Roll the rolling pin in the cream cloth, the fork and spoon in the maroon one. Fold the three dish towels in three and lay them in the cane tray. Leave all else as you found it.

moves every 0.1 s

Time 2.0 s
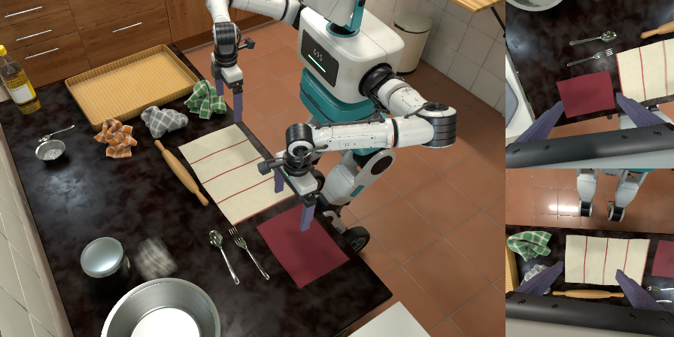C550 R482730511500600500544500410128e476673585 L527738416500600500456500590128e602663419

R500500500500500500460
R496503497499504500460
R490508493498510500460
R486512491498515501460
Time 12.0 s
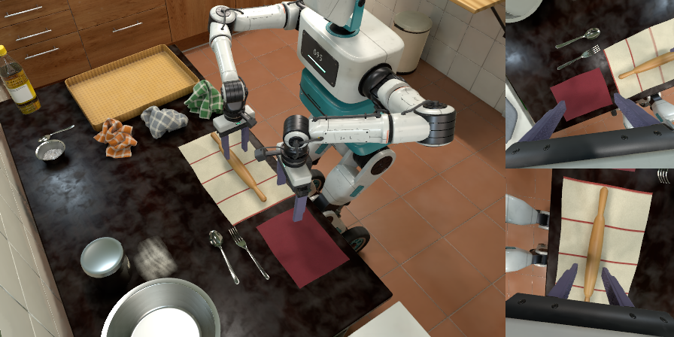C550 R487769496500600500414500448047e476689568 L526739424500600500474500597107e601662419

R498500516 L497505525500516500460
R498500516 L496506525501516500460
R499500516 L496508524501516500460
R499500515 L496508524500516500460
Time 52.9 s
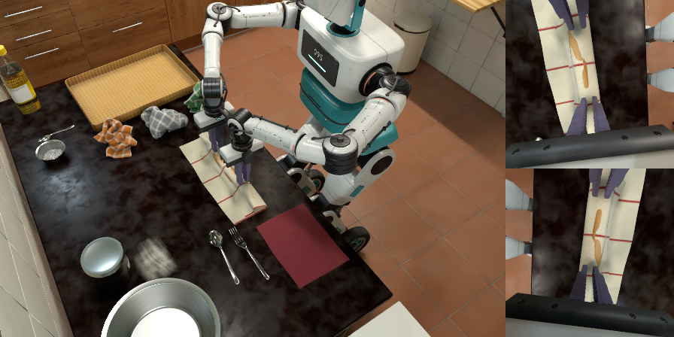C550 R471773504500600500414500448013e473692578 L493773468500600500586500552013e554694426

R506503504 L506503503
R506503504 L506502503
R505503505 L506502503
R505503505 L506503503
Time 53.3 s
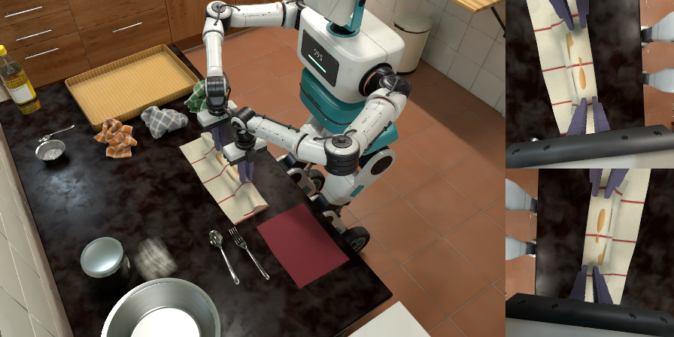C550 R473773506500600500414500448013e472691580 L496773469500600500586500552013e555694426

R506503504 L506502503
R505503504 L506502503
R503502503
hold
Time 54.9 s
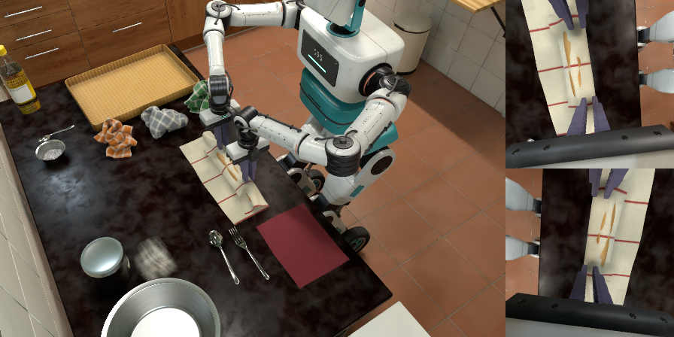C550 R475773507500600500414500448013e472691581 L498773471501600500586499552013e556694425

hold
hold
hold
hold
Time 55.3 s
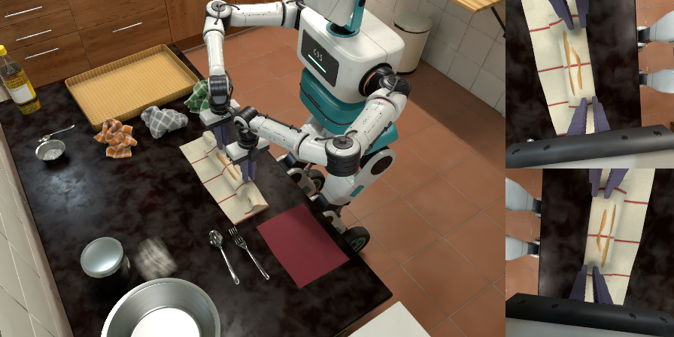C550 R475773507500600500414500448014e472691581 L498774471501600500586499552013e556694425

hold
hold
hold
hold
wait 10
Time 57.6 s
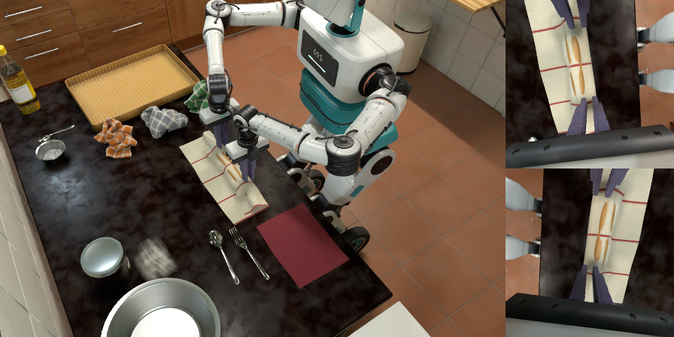C550 R475772508500600500414500448013e472690581 L497772470500600500585499552013e556693425

L500497499
hold
hold
hold
hold
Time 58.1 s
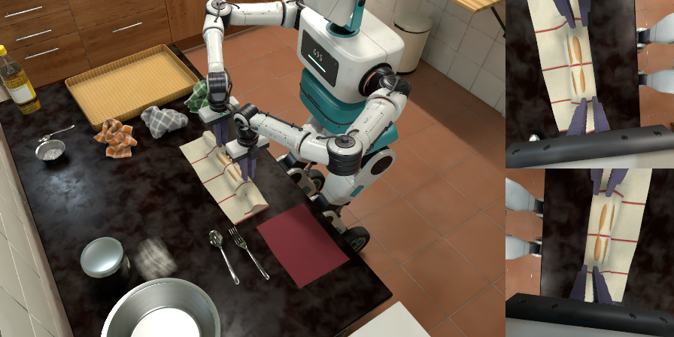C550 R475770508500600500414500448013e472690581 L497770470500600500585500553013e557693425

R497499498499499503540 L497499499498501502540
R494497496497499505540 L494497497497501504540
R493495495496500506540 L493495496496500506540
R493495495496500506540 L494496497496500506540
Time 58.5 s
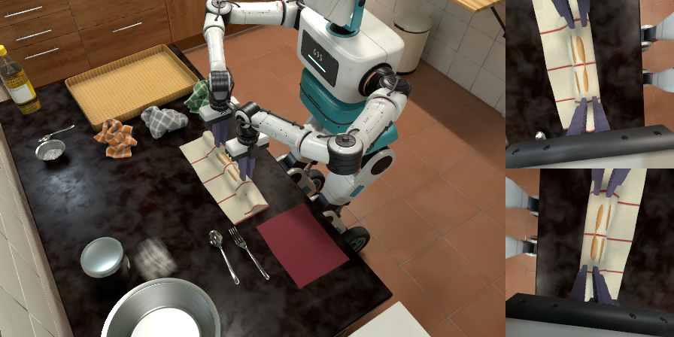C550 R473769506494600497415493448017e472688582 L495769469494600496585507552013e557692425

R496497497498500503540 L496498498498501503540
R499499499500500501540 L499499499500500501540
R500500500500500500539 L500500500500500500540
L500500501500500500540
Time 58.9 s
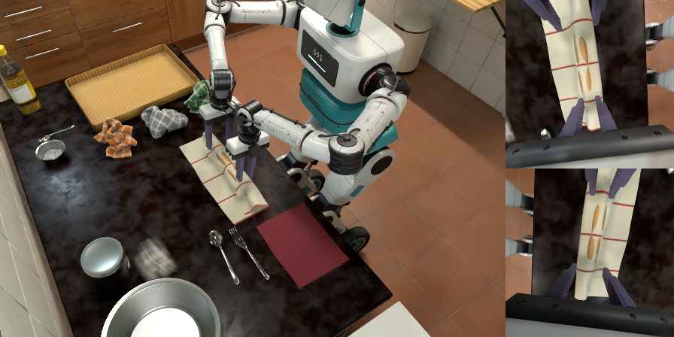C550 R472769505491599495415490448075e472688583 L494769468491599495585510551039e557691424

L500500500500500500540
L500500500500500500539
hold
hold
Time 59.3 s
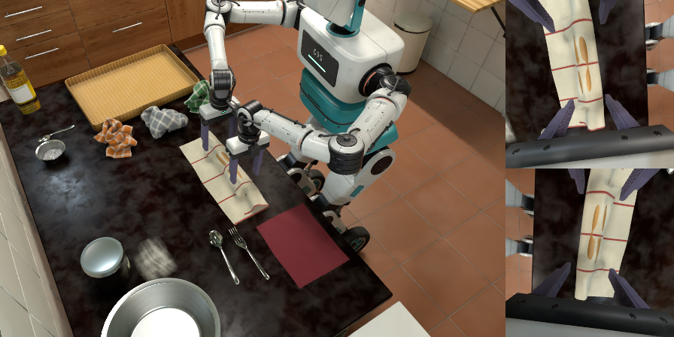C550 R472769505491599495415490448092e472688583 L494769468491599494585510551085e557691424

hold
hold
R499506499500500501500 L499505499
R498511499 L499510499499500501500
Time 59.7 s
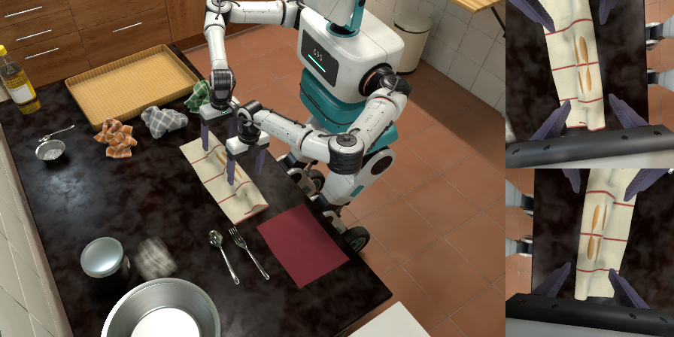C550 R471769505491599495415489448092e472688582 L494769468491599494585510551092e557692424

R499513499499500501500 L499513499
R499512499 L499513499500500501500
R498512500499500501500 L498512499500500501500
R498512499499500501500 L498512498499500501500
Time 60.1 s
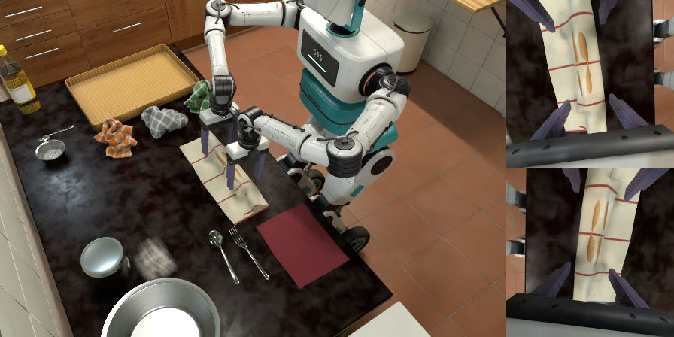C550 R471775505489599494415488448092e472691582 L493775468490599494585512551092e557695424

R498512499 L499512499499500501500e500502500
R499511499499501501500e500504498 L499511499
L499506500500500501500
R500501500500500501500
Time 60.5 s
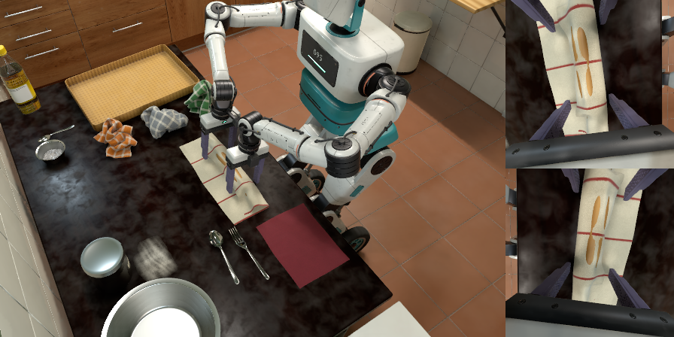C550 R470779505488599493415486449092e472692582 L493779468488599493585514551092e556695425

hold
hold
R500500500500500500496 L500500499500500500496
hold
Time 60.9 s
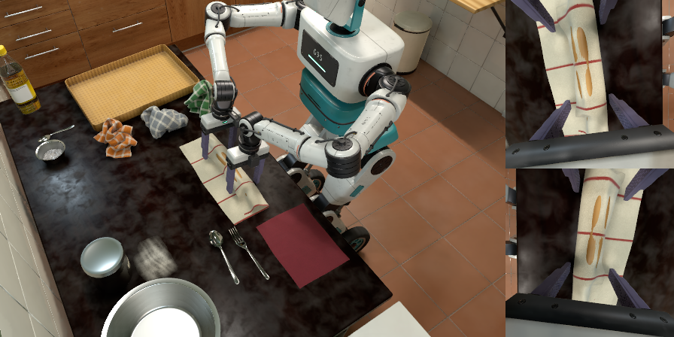C550 R470779505487599493415486449092e472692582 L493779467488599493585514551092e557695425

L500500500
L500500500500500500496
hold
R500500500500500500496 L500500500500500500496
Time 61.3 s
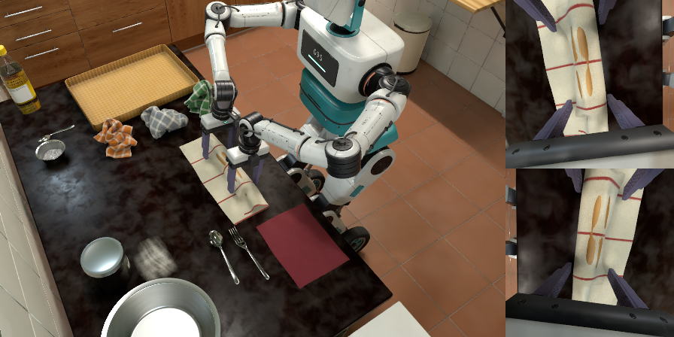C550 R470779505487599493415486449085e472693582 L493779467488599493585514551080e557695425

hold
R500500500500500500496 L500500500500500500496
hold
R500500500500500500496 L500500500500500500496
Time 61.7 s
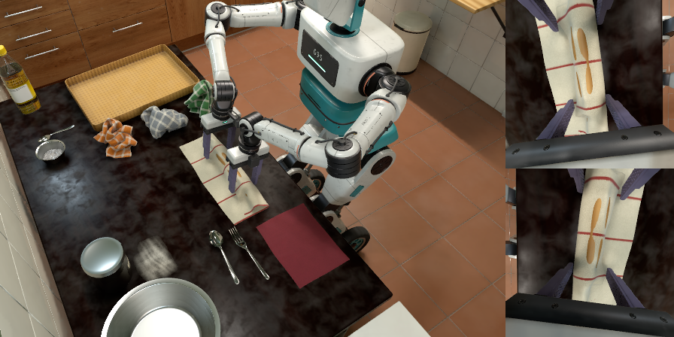C550 R470779505487599493415486449077e472693582 L493779467488599493585514551072e557695425

hold
R500500500500500500496 L500500500500500500496
hold
R500500500500500500496 L500500500500500500496
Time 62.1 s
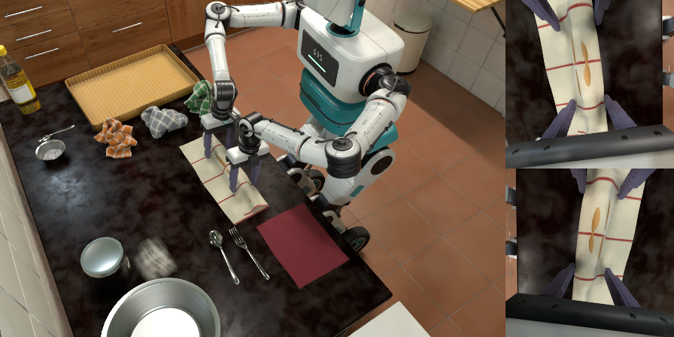C550 R470779505487599493415486449072e472693582 L493779467488599493585514551068e557695425

hold
R500500500500500500496 L500500500500500500496
hold
R500500500500500500496 L500500500500500500496
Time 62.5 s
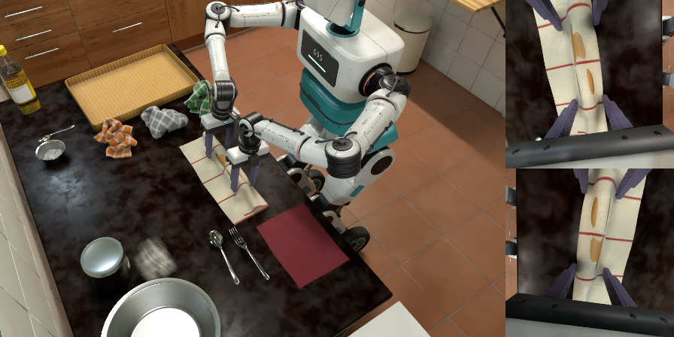C550 R470779505487599493415486449061e472693582 L493779467488599493585514551056e557695425

hold
R500500500500500500496 L500500500500500500496
hold
R500500500500500500496 L500500500500500500496
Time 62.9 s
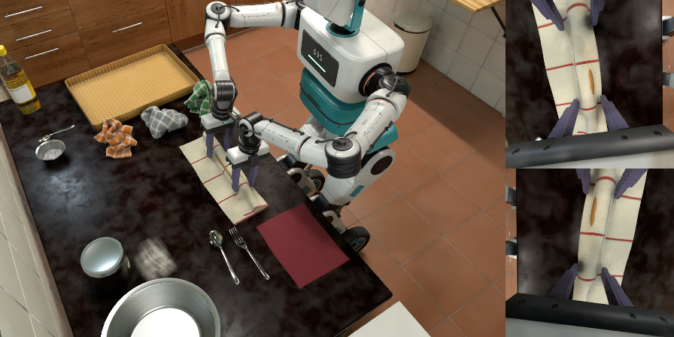C550 R470779505487599493415486449053e472693582 L493779467488599493585514551048e557695425

hold
R500500500500500500496 L500500500500500500496
hold
R500500500500500500496 L500500500500500500496
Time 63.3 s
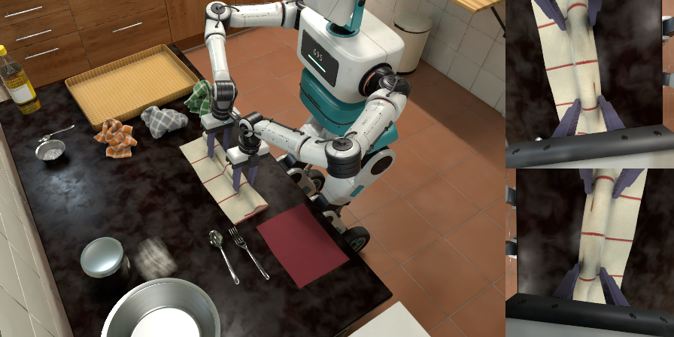C550 R470779505487599493415486449045e472693582 L493779467488599493585514551041e557695425

hold
R500500500500500500496 L500500500500500500496
hold
R500500500500500500496 L500500500500500500496
hold
R499500500500500500496
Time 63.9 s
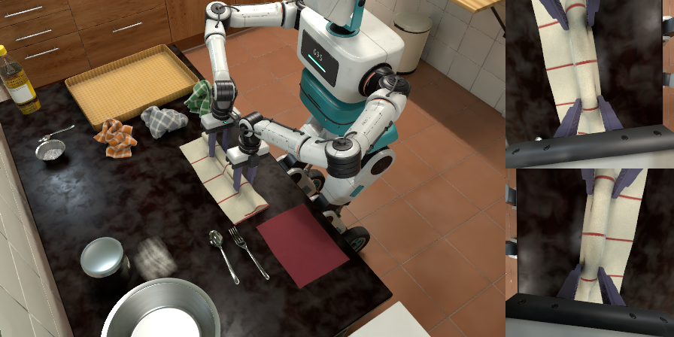C550 R470779505488599493415486449040e472693582 L493779467488599493585514551040e557695425

hold
R500500500500500500505
hold
hold
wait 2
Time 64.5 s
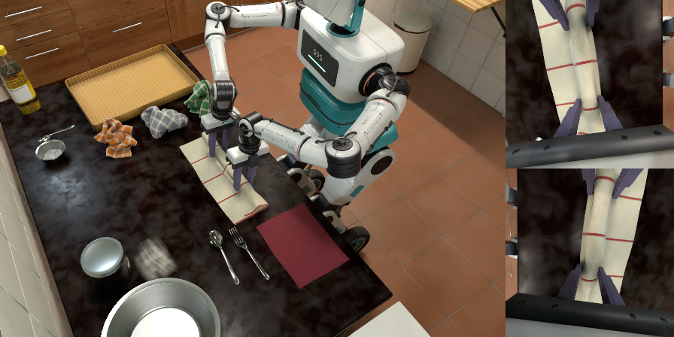C550 R471779505488599493416486448039e472693582 L493779467488599493585514551040e557695425

hold
hold
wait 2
R499499501500500500505
hold
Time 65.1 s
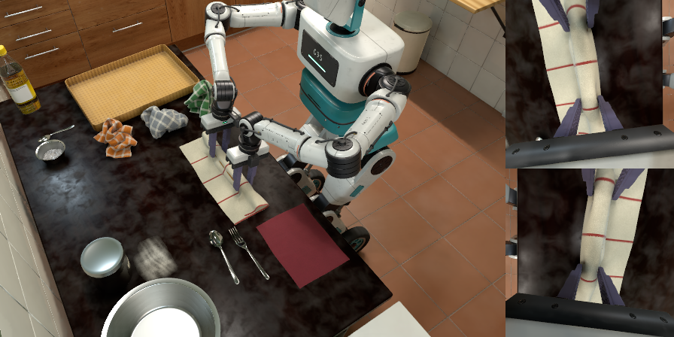C550 R471779504488599492416486448038e472693582 L493779468488599493585514551040e557695425

R498500501
hold
R499500502501501501505
hold
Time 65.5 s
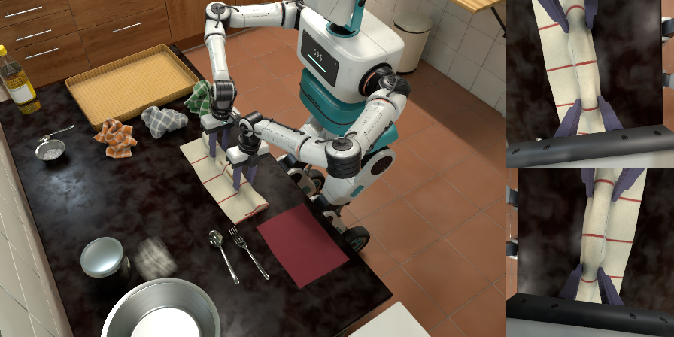C550 R471779504488599492416486448036e472693582 L493779468488599494585514551040e557695425

hold
hold
R498500502501500500505
hold
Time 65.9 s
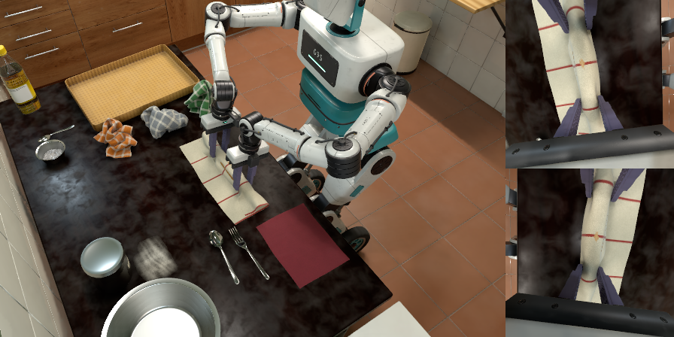C550 R471779504488599492416486448035e472693581 L493779468488599494585514551040e557695425

hold
hold
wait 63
R498497503503501497500 L502497498501499496500
R498494503505501494500 L502494499503499492500
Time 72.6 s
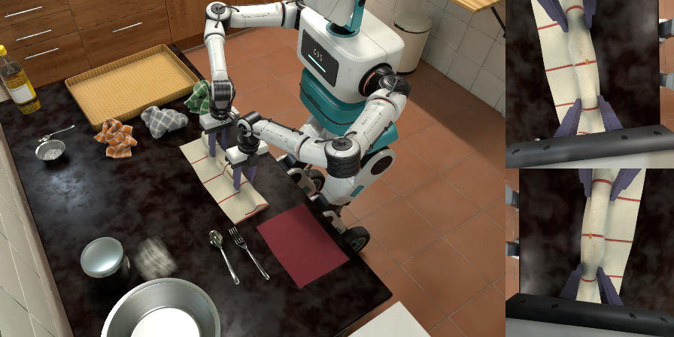C550 R470778504492599494415490449035e472693581 L493778468491600495585510552040e556695425

R499493502506500492500 L501494499504500491505
R500495502506500491500 L501495498505500491500
R500496502506500491505 L501496498505500491500
R499497502506500492500 L500497498505500491500
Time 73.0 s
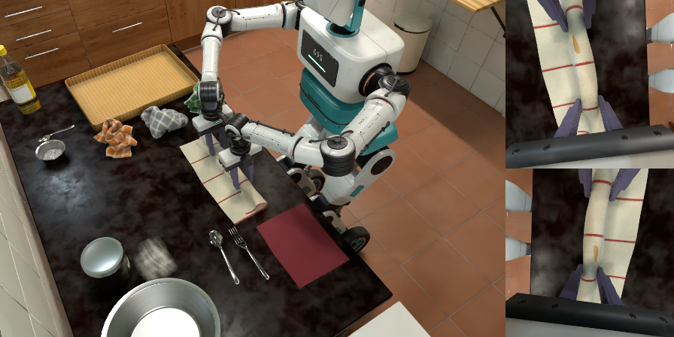C550 R471776504505600502414506449034e473694577 L493776468505600504586494551040e554696427

R498498501506500492500 L500497497504500491500
R497499501506500492500 L500498497504500491500
R497499502507499492500 L499499497505500491500
R497499502507499492500 L499499497505500491500
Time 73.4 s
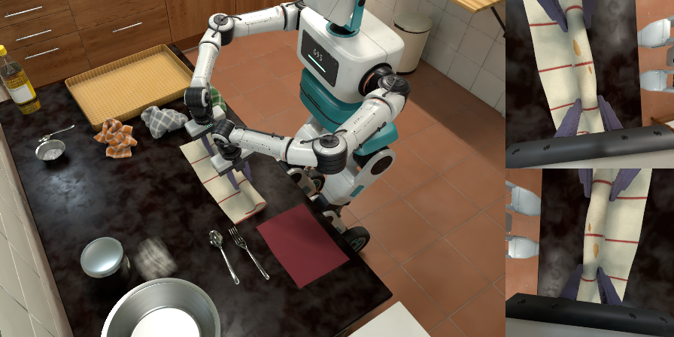C550 R470776504517598509416519449034e475697570 L493776468516598511584480550040e549698430

R498500501506500492500 L499500497504500491500
R497501501506500492500 L499501497504500491500
R496502501506499492500 L499502496504500491500
R496503500506499492500 L498502496504500491500
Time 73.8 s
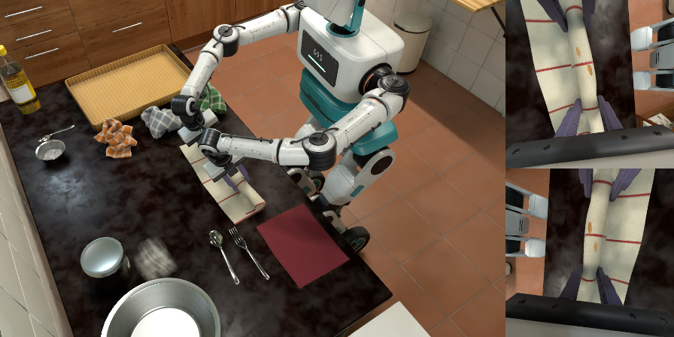C550 R469776503531593517420535451034e479701560 L492776467531593519580464548040e544701436

R496503500505500494500 L498503496503500494500
R496504500504500497500 L497504495501500496500
R495505500 L497505495500500498500
R495506500502499500505 L497506496500500499500
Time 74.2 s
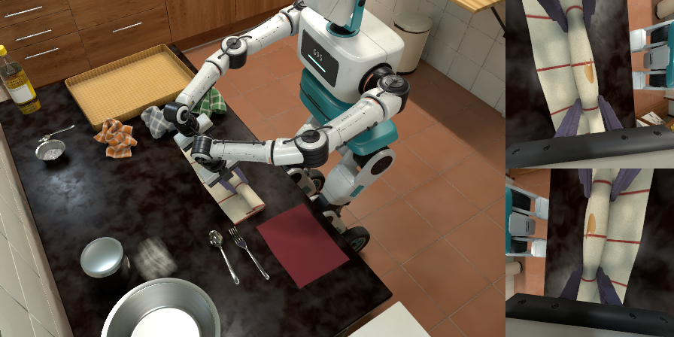C550 R468778502536591521422541453033e486705550 L490778466535591522578458547040e540704441

R496503501 L498504496
hold
hold
R498500502500500500500
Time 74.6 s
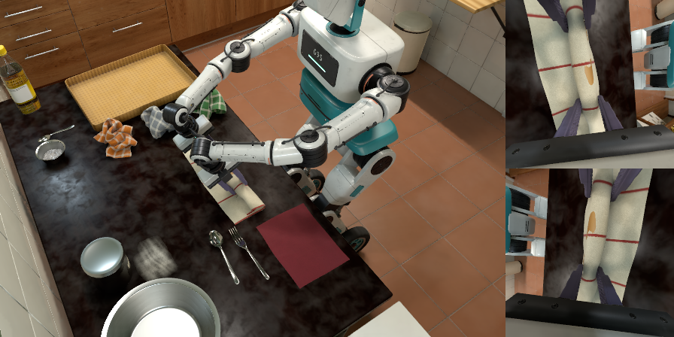C550 R467779502536591521422542453033e489707546 L490779466536591522578458547040e539705442

hold
hold
R499500503
hold
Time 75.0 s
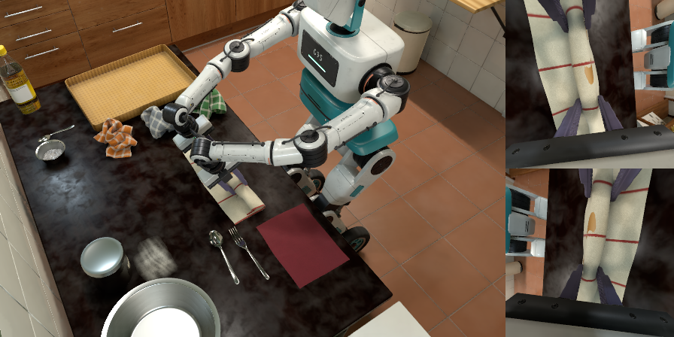C550 R467779502536591521422542453033e488707547 L490779466536591523578458547040e539705442

hold
L501500497499500499500
hold
hold
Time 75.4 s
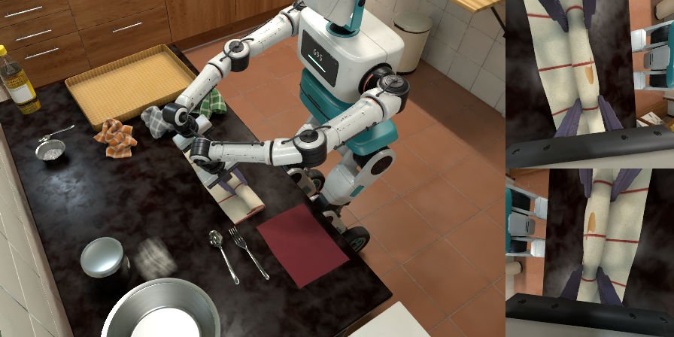C550 R467779502536591521422542453033e488706547 L490779466536590523577457547040e539705442

hold
hold
R499498504501499502525 L502498497498500501518
R500495506 L503495496497500501500
R499493505500500503500 L501493495497500502500
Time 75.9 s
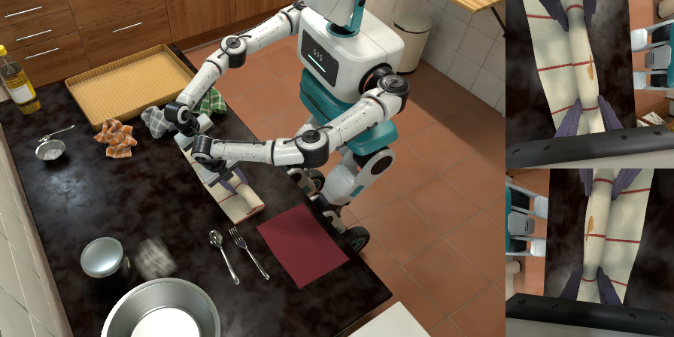C550 R468777503534591521422540453039e486705550 L490777466535591521578459547040e540704441

R497492503499500504500 L499492495497500503500
R498492499498499504500 L498491498497500504500
R498492498498499504500 L498492499497500504500
R498492498497500505500 L498492499497500505500
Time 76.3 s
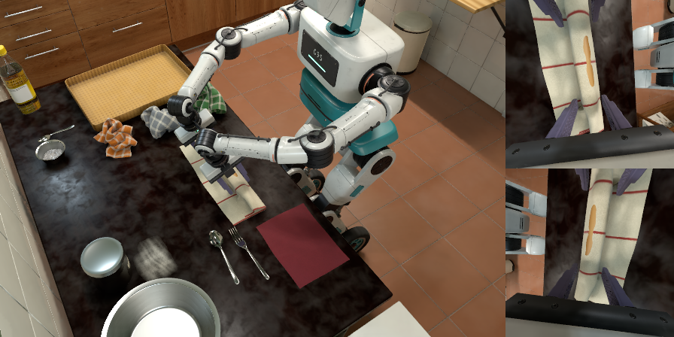C550 R466774503528594519419534451058e481701556 L490774465529594517580467549058e542701437

R499492499495500506500 L498493500496500506500e509488490
R500493500495500507500 L499493500495500507500
R501493501495500508500 L500492500495500508500
R501493500495500508500 L501493500495500508500
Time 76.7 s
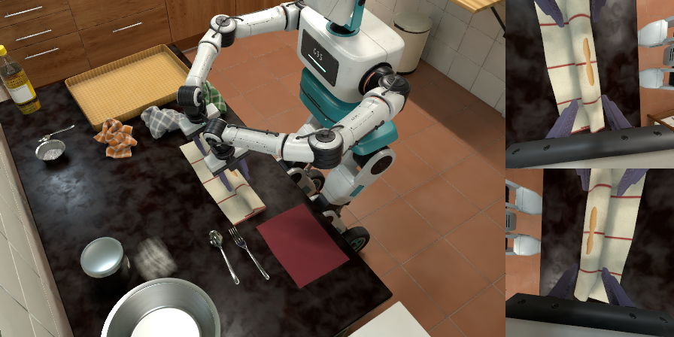C550 R466771503516598512416520449058e477695566 L489771464518598509584480551058e547696433

R501493501495500507500 L501493501496500507500
R502496501 L501496501498500504500
R501499500499500501500
hold
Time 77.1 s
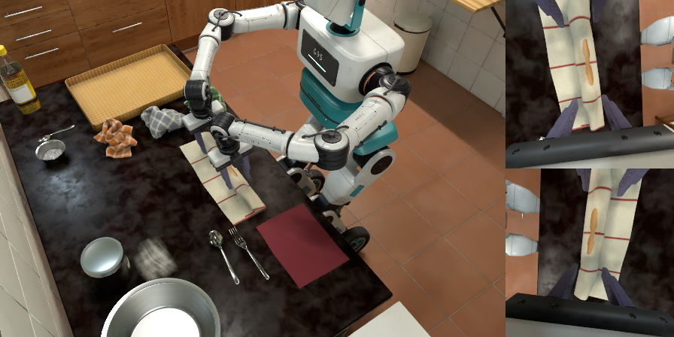C550 R467769503511599508415514449058e475693571 L490769465513599506584486552058e550694430

hold
R501500501499500502496 L502501502499500502496
R503501501497500504500 L503501503497500505500
R504501502497500505500 L504501503497500506500
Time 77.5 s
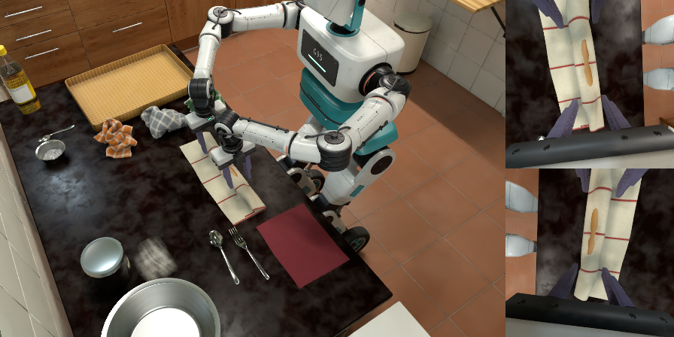C550 R468770504507600505415509449057e474692573 L490770466508600504585491552054e551694429

R504501502497500504500 L504501504497500505496
R504501502497500504496 L504501503497500505496
R503501502496500504500 L503501503498500505496
R502500501498500503496 L502500502499500503496
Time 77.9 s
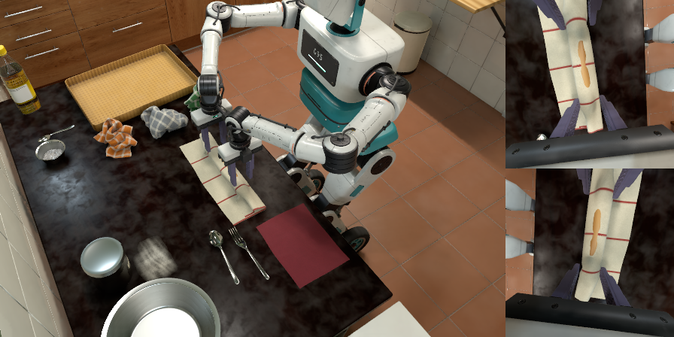C550 R469770504501600500414501448046e473690578 L492770467500600500585500552046e554693426

L500500501499500501496
R500500499500500500496 L500500500500500500496
L501500500500501500496
R501500500500500500496 L500500500500500500496
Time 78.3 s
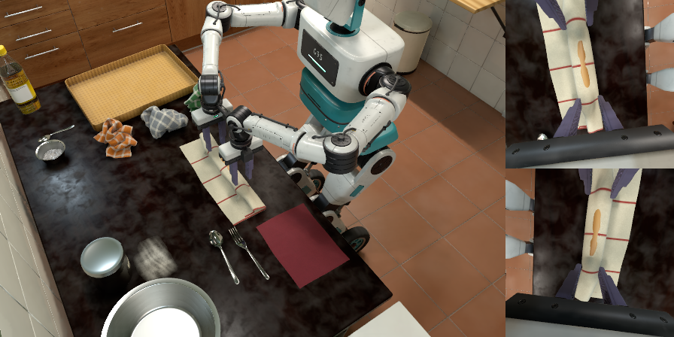C550 R469770504500600500414500448042e473690578 L492770467500600500586500552040e555693426

L500500500500500500496
R500500500500500500496 L500500500500500500496
L500500500500500500496
R500500500500500500496 L500500500500500500496
